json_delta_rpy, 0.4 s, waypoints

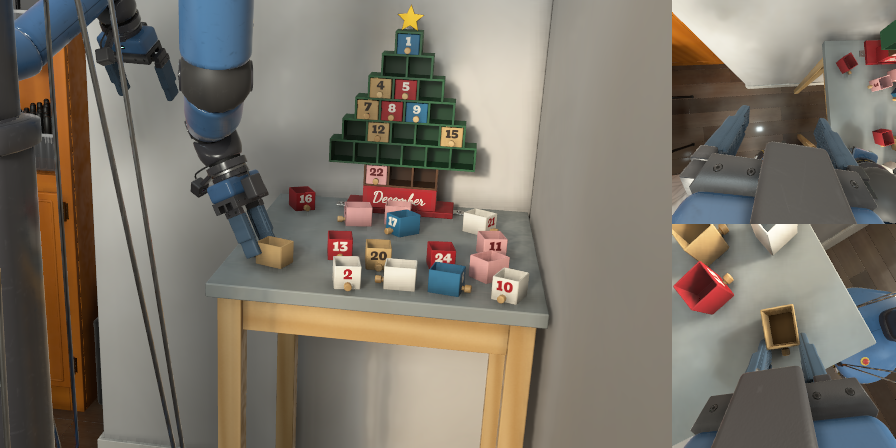R 427 -127 787, -8 -46 -88, -98 18 0, 40. L 549 149 1013, 49 -5 -87, -9 -100 0, 94. Base. Camera -852 -652 1259, 91 28 -30, 30 -95 4

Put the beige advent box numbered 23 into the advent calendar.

{"right": {"position": {"x": 23.5, "y": -16.4, "z": 64.2}, "rotation": {"roll": 0.0, "pitch": 0.1, "yaw": 9.8}, "grip": 0.37}, "left": {"position": {"x": 0.1, "y": -0.1, "z": 0.0}}, "base": {"forward": 0.0, "left": -0.1, "turn_left": 0.0}}
